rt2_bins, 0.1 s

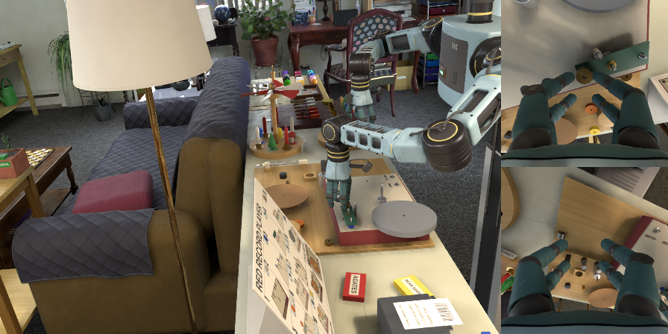R 341 -199 182, 0 0 -100, -35 94 0, 45, tips 18 -30 131, 19 31 131, -19 30 131, -19 -31 131. L 470 168 98, 0 0 -100, 33 95 0, 27, tips 19 21 131, 19 -22 131, -19 -20 130, -19 20 130. Base. Camera 638 1358 772, 6 -91 -42, -100 -2 -10

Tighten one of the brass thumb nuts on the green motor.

0 128 128 128 128 128 128 153 128 128 128 128 128 128 128 128 128 128 128 128 128 130 128 128 128 160 215 128 128 128 128 128 128 128 128 128 128 128 128 128 128 128
